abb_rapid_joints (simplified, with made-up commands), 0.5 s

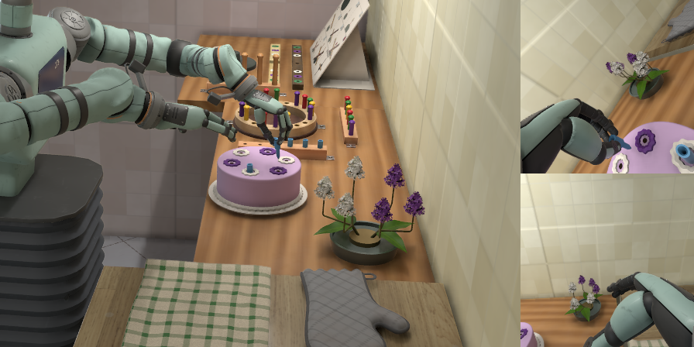R joints 32 100 -13 140 -136 48 -77, 441 -213 283, 34 69 -64, 93 -34 12, 81, tips 13 -10 103, 18 89 104, 3 90 105. L joints 63 47 -47 111 62 -90 80, 559 100 149, 23 -3 -97, -94 26 -23, 4, tips 12 -31 104, 20 -48 105, 5 -47 105. Torso joints 263. Base. Camera 596 -1657 857, -4 91 -41, 100 6 4
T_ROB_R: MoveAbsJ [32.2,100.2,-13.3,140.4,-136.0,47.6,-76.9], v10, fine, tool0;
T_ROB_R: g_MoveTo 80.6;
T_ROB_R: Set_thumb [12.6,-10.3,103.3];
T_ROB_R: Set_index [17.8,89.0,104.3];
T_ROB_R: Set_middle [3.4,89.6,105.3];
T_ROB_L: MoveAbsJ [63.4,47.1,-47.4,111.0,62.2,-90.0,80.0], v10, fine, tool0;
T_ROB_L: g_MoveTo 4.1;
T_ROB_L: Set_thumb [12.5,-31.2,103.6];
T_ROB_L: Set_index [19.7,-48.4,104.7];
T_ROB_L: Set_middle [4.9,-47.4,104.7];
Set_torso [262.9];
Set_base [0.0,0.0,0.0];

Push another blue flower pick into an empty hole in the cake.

T_ROB_R: MoveAbsJ [32.0,100.3,-13.2,140.4,-135.9,47.4,-76.9], v10, fine, tool0;
T_ROB_L: MoveAbsJ [63.6,43.9,-48.6,107.7,60.1,-84.5,74.0], v60, fine, tool0;
T_ROB_L: g_MoveTo 0.0;
T_ROB_L: Set_thumb [12.8,-41.2,100.0];
T_ROB_L: Set_index [19.1,-43.5,102.6];
T_ROB_L: Set_middle [4.7,-42.8,102.6];
